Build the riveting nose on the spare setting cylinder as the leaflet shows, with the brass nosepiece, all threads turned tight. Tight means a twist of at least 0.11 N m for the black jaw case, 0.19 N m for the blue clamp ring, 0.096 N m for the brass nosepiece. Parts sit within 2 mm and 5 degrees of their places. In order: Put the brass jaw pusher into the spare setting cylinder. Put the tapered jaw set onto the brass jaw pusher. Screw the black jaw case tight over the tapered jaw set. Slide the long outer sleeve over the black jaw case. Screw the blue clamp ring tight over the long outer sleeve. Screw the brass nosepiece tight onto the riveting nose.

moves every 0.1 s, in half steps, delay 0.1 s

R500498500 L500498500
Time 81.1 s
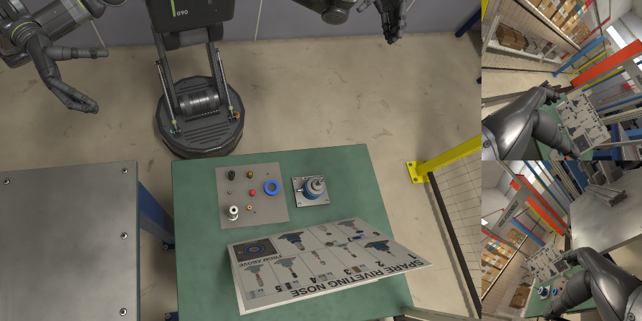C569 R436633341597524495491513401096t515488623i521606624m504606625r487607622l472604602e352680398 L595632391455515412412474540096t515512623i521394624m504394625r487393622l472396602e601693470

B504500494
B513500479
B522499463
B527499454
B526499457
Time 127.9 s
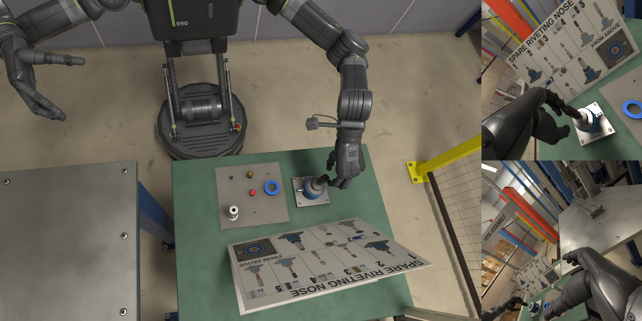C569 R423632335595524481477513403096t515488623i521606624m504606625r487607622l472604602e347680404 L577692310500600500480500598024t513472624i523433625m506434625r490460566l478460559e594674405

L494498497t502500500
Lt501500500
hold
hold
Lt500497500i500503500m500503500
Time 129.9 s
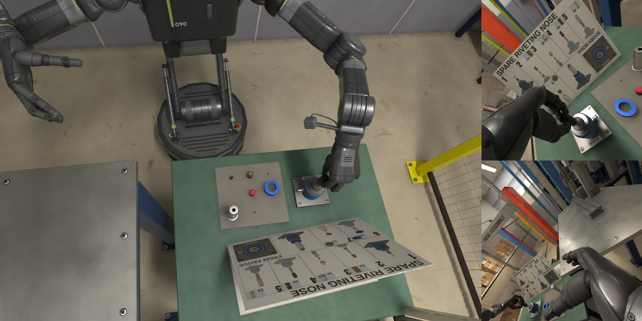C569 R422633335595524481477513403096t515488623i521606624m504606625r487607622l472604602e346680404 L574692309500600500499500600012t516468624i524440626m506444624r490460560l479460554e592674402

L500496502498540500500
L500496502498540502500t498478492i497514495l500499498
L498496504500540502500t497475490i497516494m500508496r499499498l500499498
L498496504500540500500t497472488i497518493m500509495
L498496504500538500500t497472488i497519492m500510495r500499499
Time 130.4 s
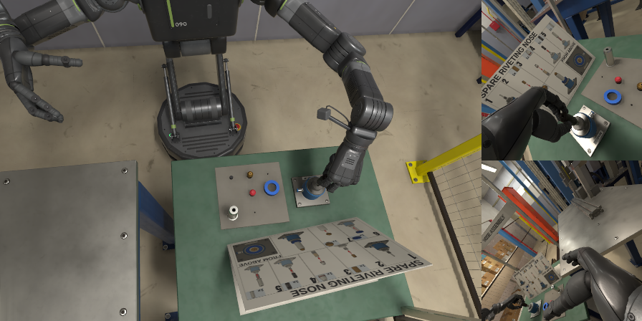C569 R422633335595524481477513403096t515488623i521606624m504606625r487607622l472604602e346680404 L575692309500600500532500595011t519468624i524439626m506445624r490459557l478458551e591674402

L498496504500526500500t496472488r500498499
Lt495472488
hold
hold
L500496502t496485495i498510497m500505498
L502496502t501500500i500501500m500501500
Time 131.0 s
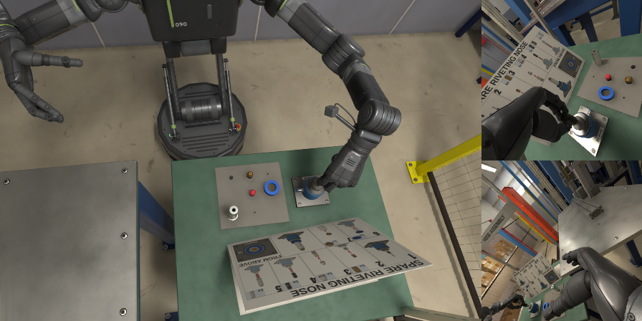C569 R422633335595524481477513403096t515488623i521606624m504606625r487607622l472604602e346680404 L575692308500600500546500589010t520467624i524439626m506445624r490457555l478458551e590673400

Lt500501500i500499500m500499500
L502494502t499501500i500499500m500498500
Lt499502499i500499499m500497499
L500496502t499502500i500498500m500497500
Lt498505500i500496499m500491500r500502504l500501503
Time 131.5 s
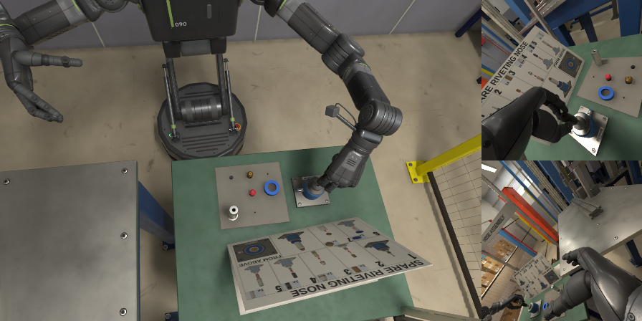C569 R422633335595524481477513403096t515488623i521606624m504606625r487607622l472604602e346680404 L575692308500600500546500589016t520470624i524436626m506443624r490457555l478458551e590673400

Lt497503500m500491500
Lt496501500i500499499m500494500r500502507l501502506
L502494502t497503500i500497500m500495501r500500504l500501503
L502484502t498508500i500492500m500491501r500500504l500500503
L500472502r500500502l500500502
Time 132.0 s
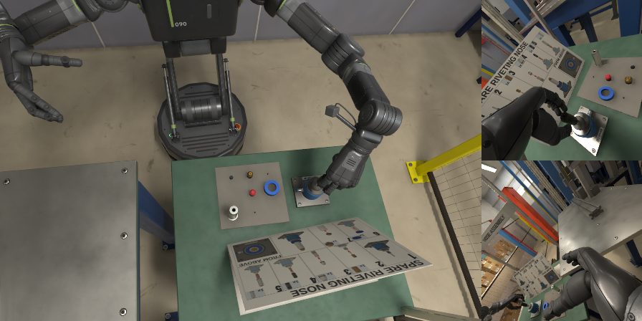C569 R422633335595524481477513403096t515488623i521606624m504606625r487607622l472604602e346680404 L575692308500600500546500589026t516474624i524432625m506433625r490459562l478460556e590673399

L500462502r500500502
L500462502r500500502
L500472502l501500501
L502484502r500501501
L502492502
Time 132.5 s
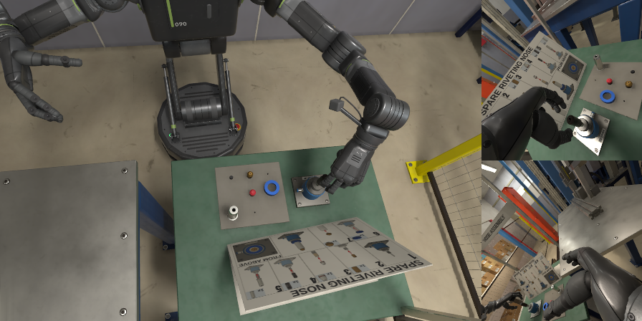C569 R422633335595524481477513403096t515488623i521606624m504606625r487607622l472604602e346680404 L575684308500600500546500589042t515481624i524425625m506425625r490459565l478460558e589669398

Ll500501501
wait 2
Lt500501501i499498501
Lt500508502i498491502m500510495
Lt500518501i495480501m499523480
Lt500525499i495477499m500529461
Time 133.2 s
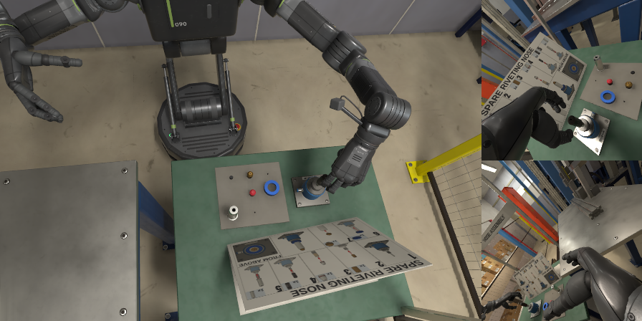C569 R422633335595524481477513403096t515488623i521606624m504606625r487607622l472604602e346680404 L575684308500600500546500589045t515484625i523421626m506427624r490460566l479461560e589669398

Lt500522497i494480496m501519457
Li495489497m501507473
hold
Lm500500496
Lt500501500
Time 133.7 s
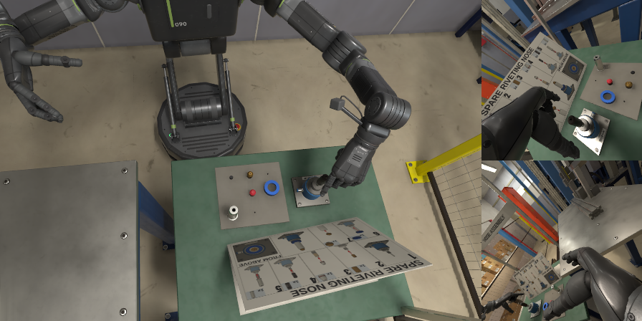C569 R422633335595524481477513403096t515488623i521606624m504606625r487607622l472604602e346680404 L575684308500600500546500589071t515511623i515395624m506456577r490460566l479461560e589669398

L498500502500498502500t500490502i500505502
L492502501500496504500t500484502i500511502
L482504498499490508500t500485501i500515502
L473508493500486514500t500490499i500512500e502510504
L463512490500480520500t500492499i500510499
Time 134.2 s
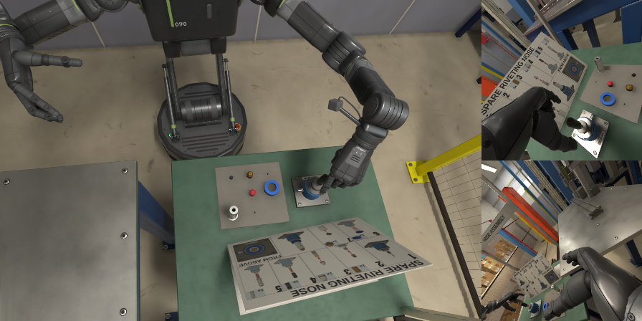C569 R422633335595524481477513403096t515488623i521606624m504606625r487607622l472604602e346680404 L573684308497600500543501590052t515498625i515406626m506456574r490460566l479461560e589670398

L453518489499476524500t500489500i500510500
L447520488499474526500t500493500i500512500
L443520486499472528500t500496500i500505500
L445520486499472528500t500497500i500505500
L445520488499472528500
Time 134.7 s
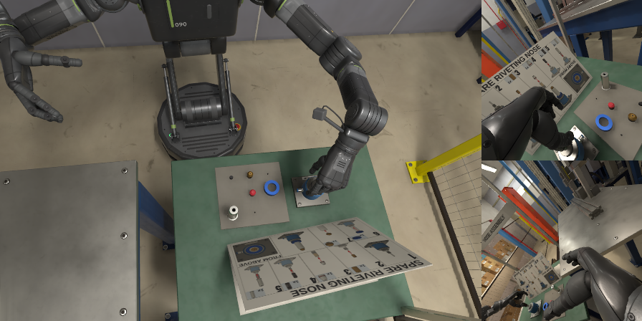C569 R422633335595524481477513403096t515488623i521606624m504606625r487607622l472604602e346680404 L561689304478597497523508597032t515486624i515422625m506456574r490460566l479461560e588676399

L445520488499472528500t500497500
L443520488499472528500t500497500i500504500
L443522486499472528500t501490499i501511498m500500498r500500498l500500498
L445522488499472528500t500499500i500502500m500501500r500500501l501500500
L445522488501472528500i500496500m500500501r500500501
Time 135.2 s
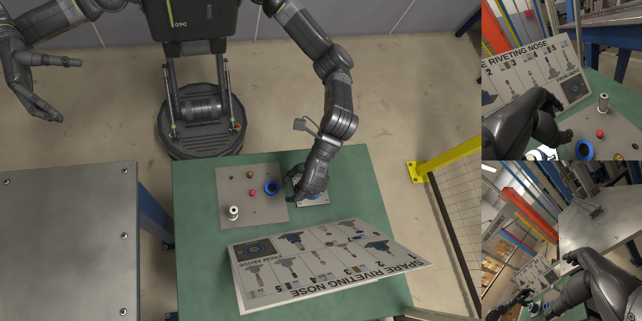C569 R422633335595524481477513403096t515488623i521606624m504606625r487607622l472604602e346680404 L546694300457590489497511599023t515480624i515428625m506456573r490460565l479461559e586685399

L443522488501472528500i499494501l500500501
L443522488499472528500m500500501
L443522490499472528500
L447522490499472528500e476534499
L449520490499474526500
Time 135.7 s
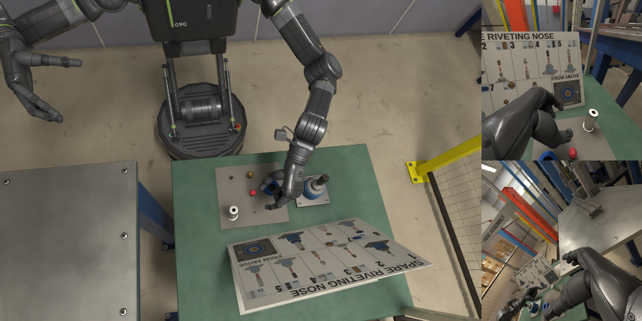C569 R421633335595524481477513403096t515488623i521606624m504606625r487607622l472604602e346680404 L531700296441577477471507596026t515481624i515425626m506457574r490460566l478461560e581694399

L457520491500480520500
L463520490500486514500
L477514491499492508500
L486508496
L496504502
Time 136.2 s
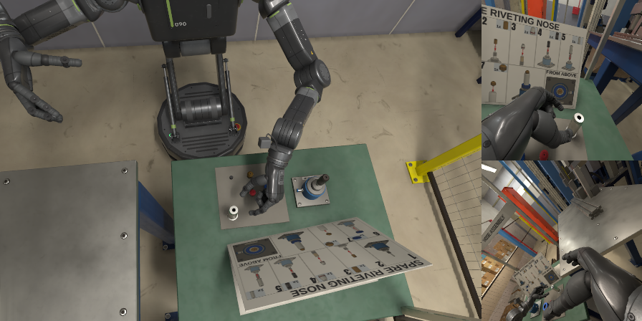C569 R421633335595524481477513403096t515488623i521606624m504606625r487607622l472604602e346680404 L521704293434567467457501590026t515481624i515425626m506457575r490460566l478461560e574700398

hold
L502498502
hold
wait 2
L494506497
L485516492
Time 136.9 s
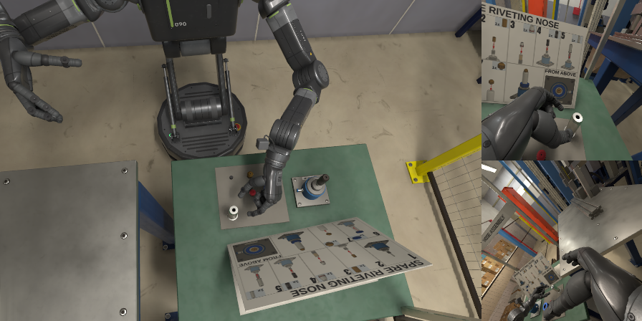C569 R421633335595524481477513403096t515488623i521606624m504606625r487607622l472604602e346680404 L520705293434567467456501590026t515481624i515425626m506457575r490460566l478461560e574701398

L473528487
L468532484
L471528487
L481518492
L490508497
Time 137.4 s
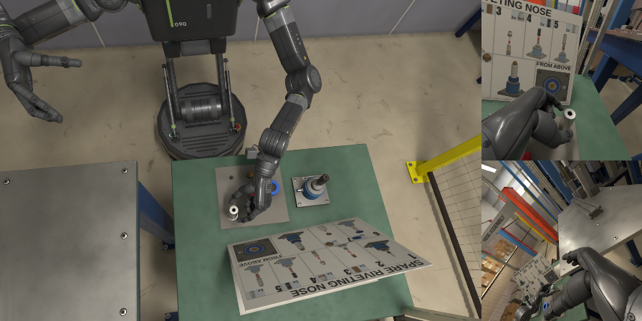C569 R421633335595524481477513404096t515488623i521606624m504606625r487607622l472604602e346680404 L513712289434567467456501590026t515481624i515425626m506457575r490460566l478461560e568703396

L496504500
hold
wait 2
Lt500497500i500504500
Lt500494500i500506500
Li500506500
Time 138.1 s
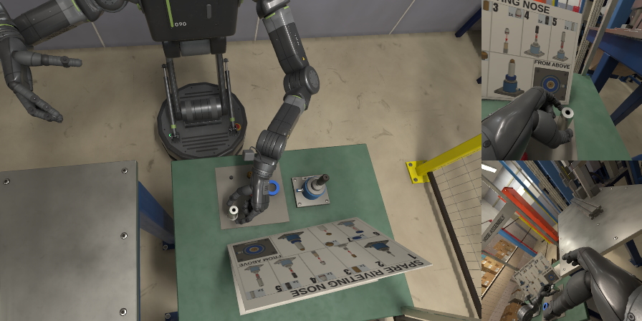C569 R421633335595524481477513403096t515488623i521606624m504606625r487607622l472604602e346680404 L512713288434567467456501590025t515481624i515426626m506457574r490460566l478461560e567704395

Lt500495500i500506500
Lt500496500i500506500
Lt500496500i500506500
Lt500501500i500507500
Lt500498499i500503499
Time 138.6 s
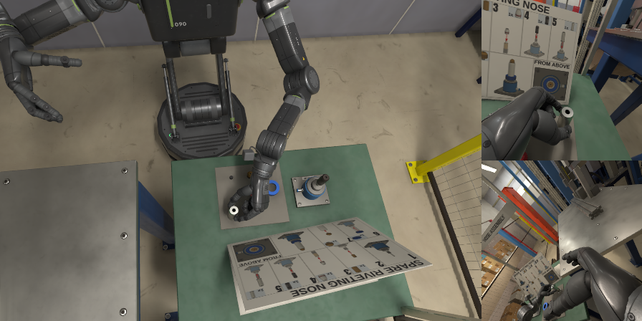C569 R421633335595524481477513403096t515488623i521606624m504606625r487607622l472604602e346680404 L512713288434567467456501590014t515474625i515434626m506457574r490460566l478461560e567704395

Lt501493499i501507498m500500499r500500499l500500499
Lt501487497i502509497m500500497r500500497l501500497
L502496502t501486497i502511497
L502484502t501486497i502512497m500500497r500500497l501499497
L504468502t501487497m500500497r500500497l501499497
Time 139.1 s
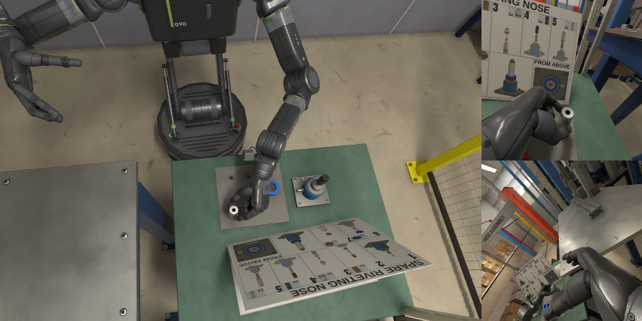C569 R421633335595524481477513403096t515488623i521606624m504606625r487607622l472604602e346680404 L512713288434567467456501590012t515474624i516437626m506456572r490460564l479461557e567704395

L511444505m500500497r500500497
L527428511m500500497r500500497l500500498
L556424520e544466507
L583430529i501513496m500500497r500499497l500500498e560466521
L601436533e565468531
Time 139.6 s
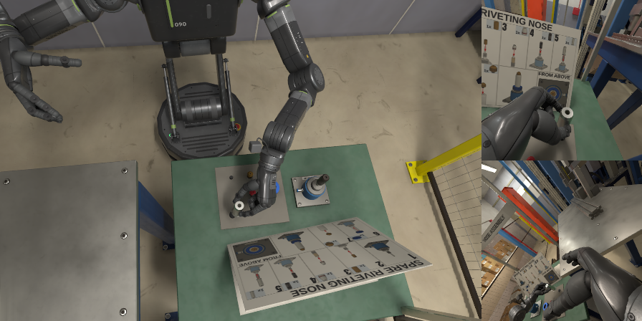C569 R421633335595524481477513403096t515488623i521606624m504606625r487607622l472604602e346680404 L517701290434567467456502590012t515473624i516436626m506456568r490460560l479460554e571699394

L603440535t502488497m500500497l500499498e561470535
L601442535m500500497r499499499e556470536
L601442535e552470536
L601442533e548468535
L603442533m500499499r500499499l500499499
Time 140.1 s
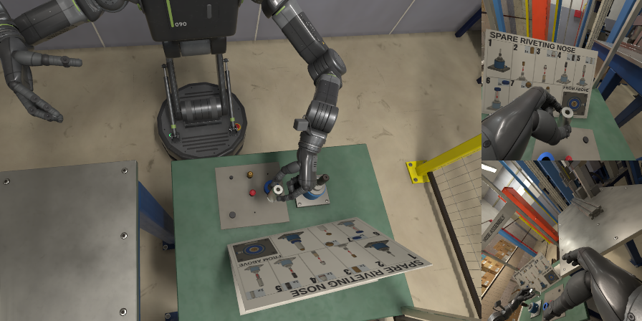C569 R422633335595524481477513403096t515488623i521606624m504606625r487607622l472604602e346680404 L542687298434567467456502590012t515473624i515436626m507456564r490459557l478459551e586692403

L605440536
L603442535
L597448535
L587460530
L562488523
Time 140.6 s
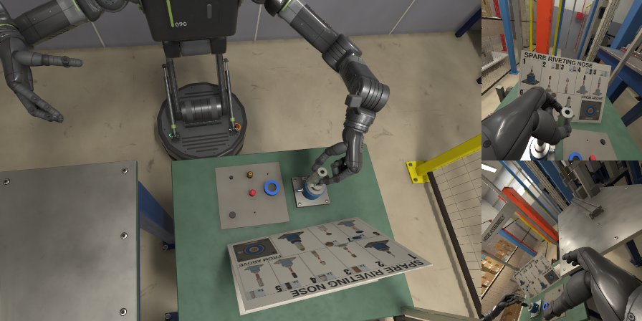C569 R422633335595524481477513403096t515488623i521606624m504606625r487607622l472604602e346680404 L567673306434567467456502590013t515473624i515436626m507455563r490458556l478458551e596684411

L535512514
L513520507
L504512502
hold
hold
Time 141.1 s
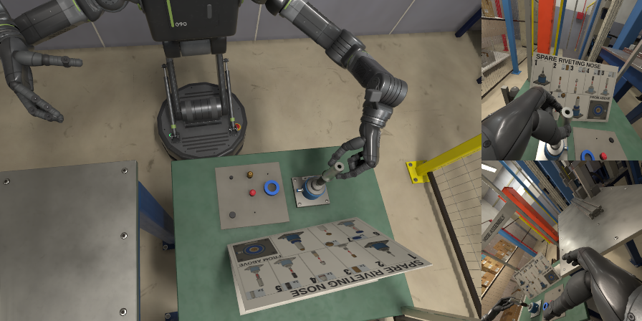C569 R422633335595524481477513403096t515488623i521606624m504606625r487607622l472604602e346680404 L575674309434567467456501590013t515473624i515436626m507455563r490458556l478458551e598684415

hold
hold
hold
L498498502
hold
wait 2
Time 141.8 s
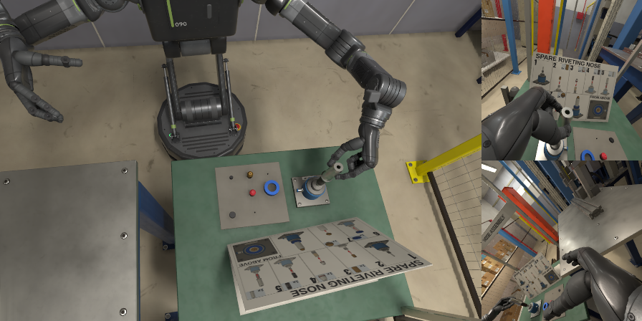C569 R422633335595524481477513403096t515488623i521606624m504606625r487607622l472604602e346680404 L575675309434567467456501590013t515473624i515436626m507455563r490458556l478458551e598684415

hold
L500498502
L500502502
L500506502
L502506502
L502506502
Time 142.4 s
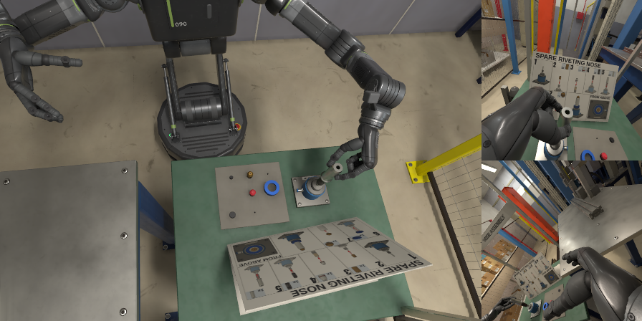C569 R422633335595524481477513403096t515488623i521606624m504606625r487607622l472604602e346680404 L575676309434567467456501590013t515473624i515436626m507455563r490458556l478458551e598684415

L502504502
L500506502
L500506504
hold
hold
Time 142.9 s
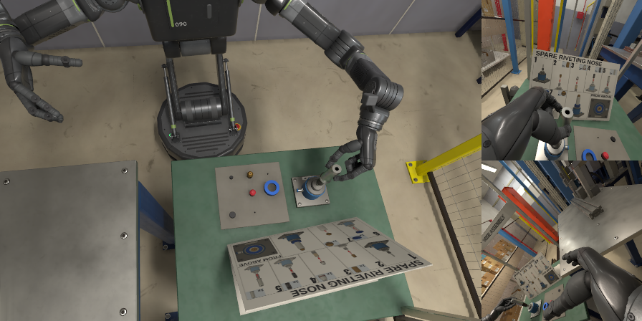C569 R422633335595524481477513403096t515488623i521606624m504606625r487607622l472604602e346680404 L575678309434567467456501590013t515473624i515436626m507455563r490458556l478458551e598685416

hold
L500506502
L500518502
L500534502
L502544502
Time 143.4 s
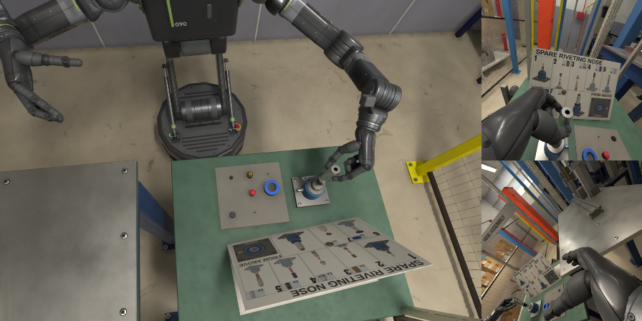C569 R422633335595524481477513403096t515488623i521606624m504606625r487607622l472604602e346680404 L575680309434567467456501590013t515473624i515436626m507455563r490458556l478458551e598686416

L502552502
L502550502
L500540502
L500530502
L500516502
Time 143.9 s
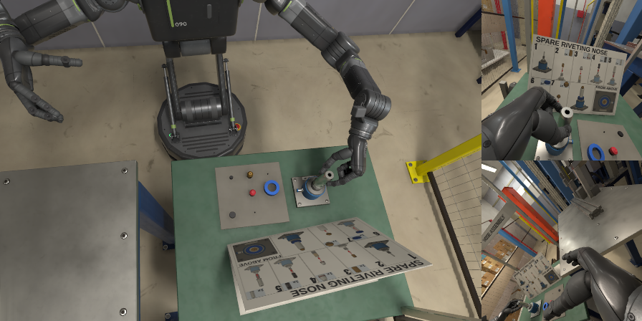C569 R422633335595524481477513403096t515488623i521606624m504606625r487607622l472604602e346680404 L575692309434567467456501590013t515473624i515437626m507455563r490458556l478458551e597692419

L500508500
hold
hold
hold
L500498502t500491498i501509497r500499500
L500496502t500497499i500503499
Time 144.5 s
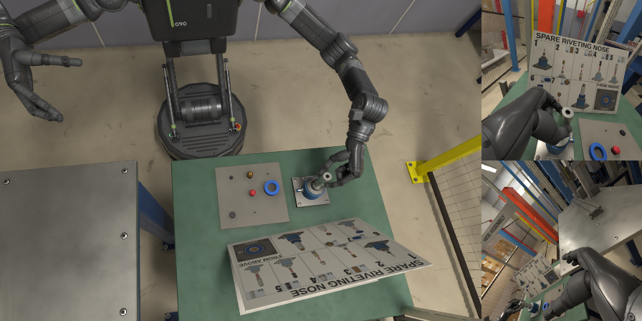C569 R422633335595524481477513403096t515488623i521606624m504606625r487607622l472604602e346680404 L575694309434567467456502590013t516474624i515437626m507455563r490458556l478458551e597693420

L500494502t500501500i500499500r500501500
L502492502t500501500i500499500r500501500
L508486505t501502500i500498500
L515478510i500498500
L524462517500496502500t500505500i500493500m500500502r500500501l500501501e515478512
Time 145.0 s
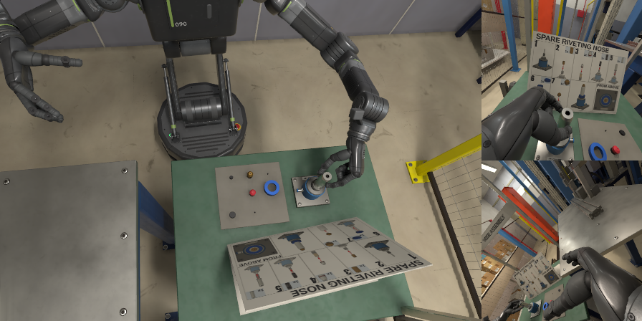C569 R422633335595524481477513403096t515488623i521606624m504606625r487607622l472604602e346680404 L575693309434567467456501590016t515476624i515435626m507455563r490458556l478458550e597692420

L524446523500492500500t500510500i500488500m500501506r500502503l500501503
L497440530500482498500t499514500i500485500m500502507r500501506l500501503
L464448532502472498500t500511500i500488500m500501507l501501506
L434468529504464498500t500505500m500500505r500500503l500500504
L419486521502460498500m500499504r500500502l500500503
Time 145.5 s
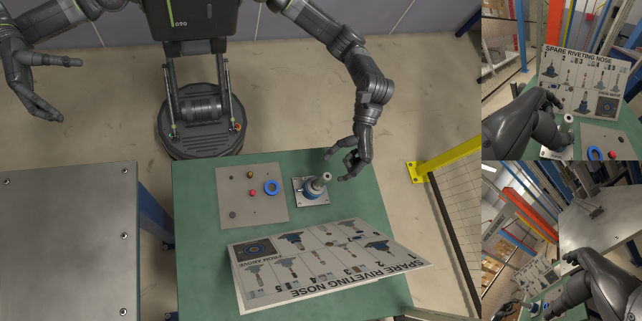C569 R422633335595524481477513403096t515488623i521606624m504606625r487607622l472604602e346680404 L576682314439568460446501584037t515489625i515419626m507457570r490460561l478460554e601687424

L412504517502460498500r500500502l500500502
L412518517502460498500r500500502
L416542515502462498500r500500502
L422566512502466498500r500500502
L439588507502474498500l501501501
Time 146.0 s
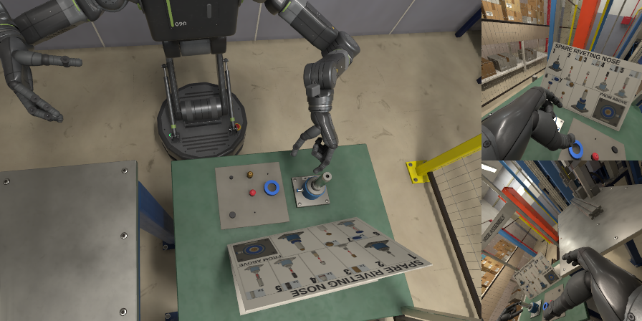C569 R422633335595524481477513403096t515488623i521606624m504606625r487607622l472604602e346680404 L557684318457570443421501562040t515490625i515416626m507456574r490460565l478460558e596691418

L459598504500482500500e468550497
L478600500500490500500e482544514
L490590499e488536519
L498570498e492528519
L500552500e494520515
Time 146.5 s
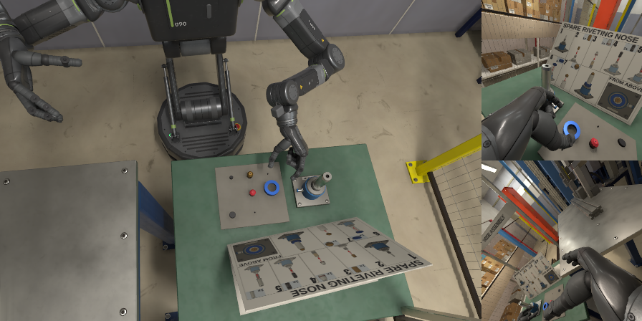C569 R421633335595524481477513403096t515488623i521606624m504606625r487607622l472604602e346680404 L547707318465570438413501550040t515490625i515416626m507456574r490460566l479461559e589703417

L500530500e497510508
L500514502
hold
hold
hold
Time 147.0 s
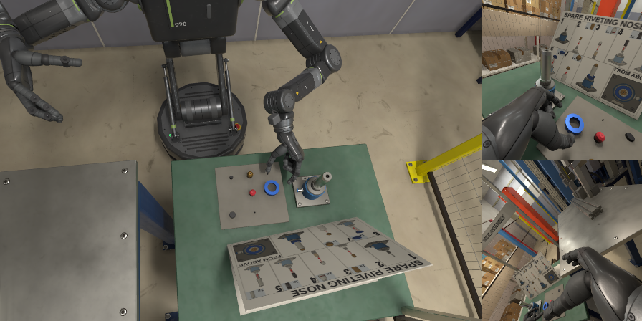C569 R421633335595524481477513403096t515488623i521606624m504606625r487607622l472604602e346680404 L547715318465570438413501550040t515490625i515416626m507456574r490460566l479461559e589706419

L502498500
L500500500
L497508494
L492518485
L487530474
L485534470500498500500
L487532474
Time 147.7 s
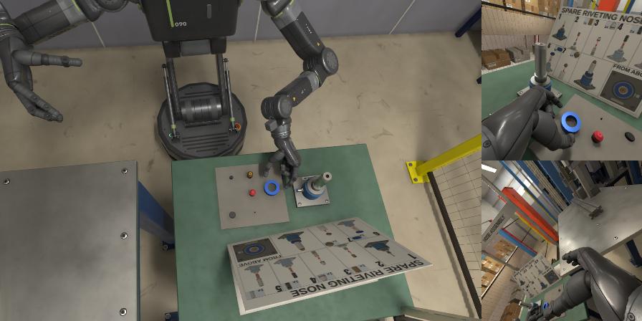C569 R421633335595524481477513403096t515488623i521606624m504606625r487607622l472604602e346680404 L545719314465571438413501550040t515490625i515416626m507456574r490460566l479461559e586708417

L490522483
L495512491500500500500
L498502496
hold
hold
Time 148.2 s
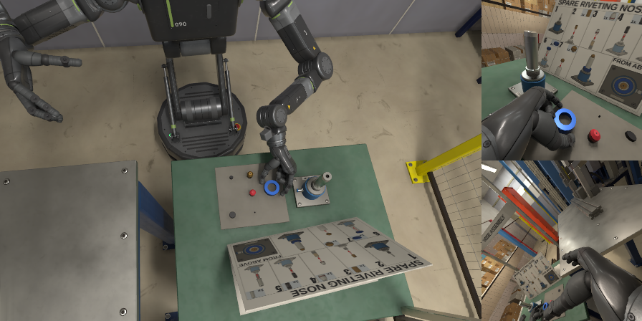C569 R421633335595524481477513403096t515488623i521606624m504606625r487607622l472604602e346680404 L543724311466571438413501549040t515490625i515416626m507456574r490460566l479461559e582710415

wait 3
L504500502
hold
hold
L502498500
hold
hold
Lt500496500i500504500
hold
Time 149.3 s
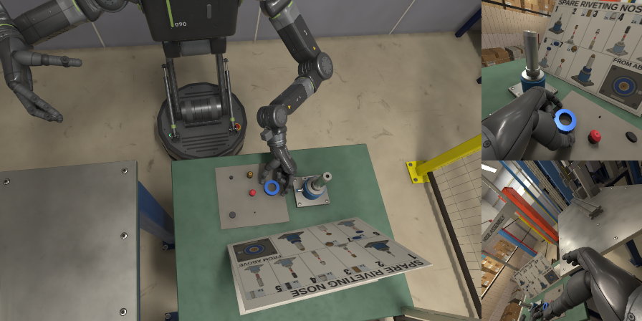C569 R421633335595524481477513403096t515488623i521606624m504606625r487607622l472604602e346680404 L543724311466571438413501549039t515490625i515416626m507456574r490460566l479461559e582710415

Lt500496500
Lt500496500i500505500
Li500505500
Lt500496500i500505500
Lt500496500i500506500
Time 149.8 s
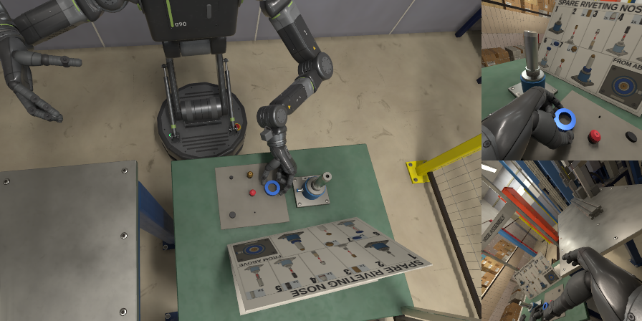C569 R421633335595524481477513403096t515488623i521606624m504606625r487607622l472604602e346680404 L543724311466571438413501549030t515485625i515424626m507456574r490460566l479461559e582710415

Lt500499500i500503500
Lt500495499i501507499m500500499r500500499l500500499
Lt500490499i501510498m500500497r500500497l500500497
Lt500488498i501512497
Lt501488498i501511498m500500497r500500497l501499497
L502492504t501486498i501512498m500500497r500500497l501499498
L503480506m500500497r500500497l501499498
